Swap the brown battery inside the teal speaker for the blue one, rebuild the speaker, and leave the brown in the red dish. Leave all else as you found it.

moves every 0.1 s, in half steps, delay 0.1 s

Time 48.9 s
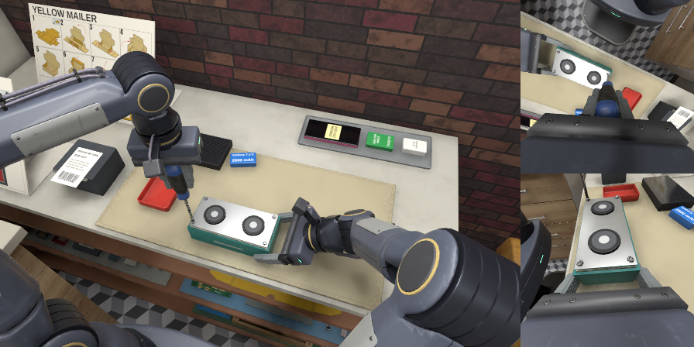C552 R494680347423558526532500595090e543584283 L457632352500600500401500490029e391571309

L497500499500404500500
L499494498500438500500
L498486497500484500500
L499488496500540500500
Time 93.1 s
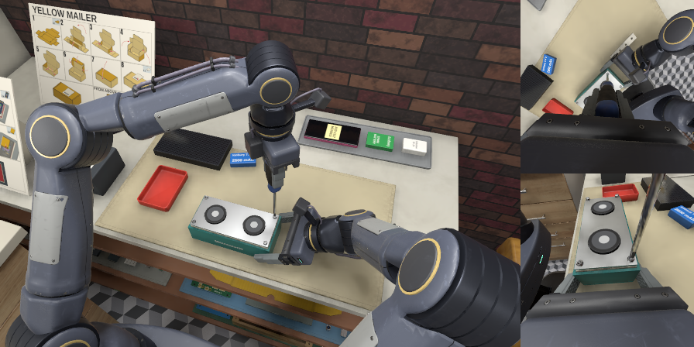C552 R494680348423558527533500594090e543584283 L501632354500600500534500406029e425591345

hold
hold
L497502499500454500500
L497502499500406500500
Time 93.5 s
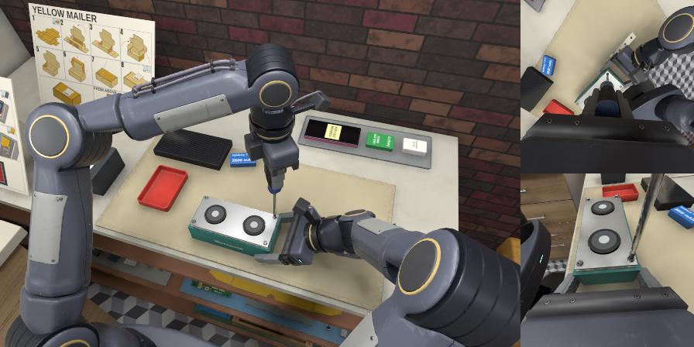C552 R494680348423558527533500594090e543584283 L501632354500600500538500407029e425591345

L499502498500388500500e500488486
L499502498500390500500
L499502498500388500500
L498502497500390500500
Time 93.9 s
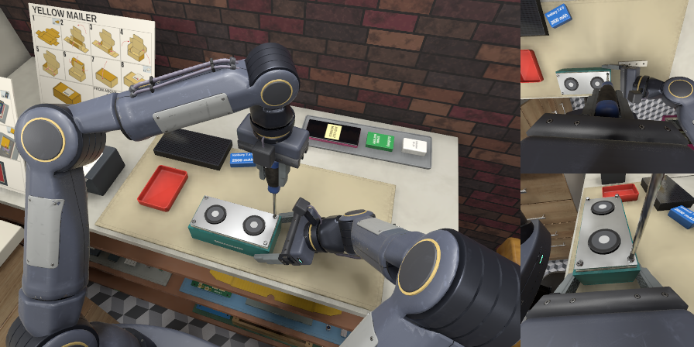C552 R494680348423558527533500594090e543584283 L501632354500600499594500465029e425588342

L498502497500388500500
L499502498500388500500
L499502498500388500500
L499502498500388500500
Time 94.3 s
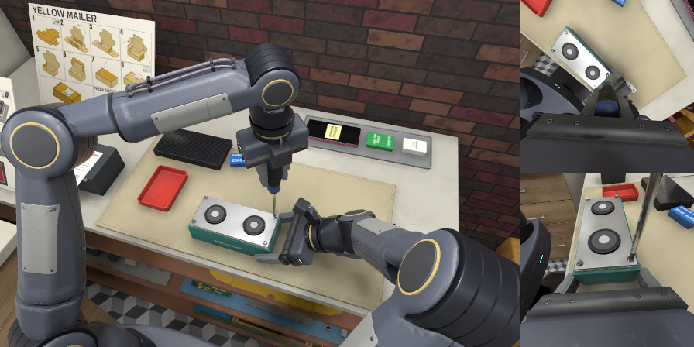C552 R494680348423558527533500594090e543584283 L501632354500600499589500546029e425584337

L499502498501388502500
L499502498501388502500e507492485
L499502498500388500500
L498502501500386500500
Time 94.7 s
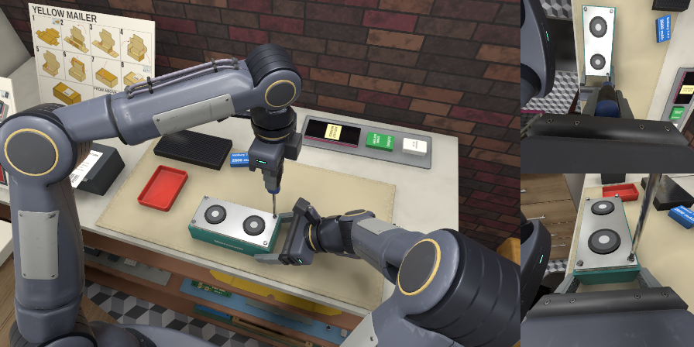C552 R494680348423558527533500594090e543584283 L501632354500600500525500597029e426581333

L500502500500388500500
L499502498500388500500
L497502499500390500500
L497502499500390500500
